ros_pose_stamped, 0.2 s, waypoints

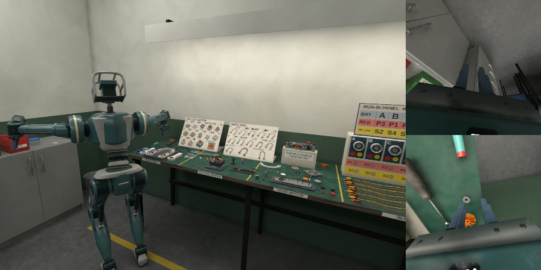R 496 -603 69, 1 -1 -100, 87 50 1, 34. L 495 578 129, 10 24 -96, -96 29 -3, 22. Base. Camera -1540 333 611, 79 -56 -23, -57 -82 2
right_pose: {position: {x: 0.4963, y: -0.6025, z: 0.0690}, orientation: {x: 0.501, y: 0.866, z: 0.000, w: 0.007}}
right_gripper: {position: 0.0338}
left_pose: {position: {x: 0.4947, y: 0.5779, z: 0.1291}, orientation: {x: -0.592, y: 0.795, z: 0.067, w: 0.115}}
left_gripper: {position: 0.0218}
base: {forward: 0.0000, left: 0.0000, turn_left: 0.000}

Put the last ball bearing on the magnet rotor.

right_pose: {position: {x: 0.4893, y: -0.6113, z: 0.0665}, orientation: {x: 0.501, y: 0.866, z: 0.001, w: 0.009}}
right_gripper: {position: 0.0308}
left_pose: {position: {x: 0.4945, y: 0.5780, z: 0.1288}, orientation: {x: -0.592, y: 0.795, z: 0.067, w: 0.115}}
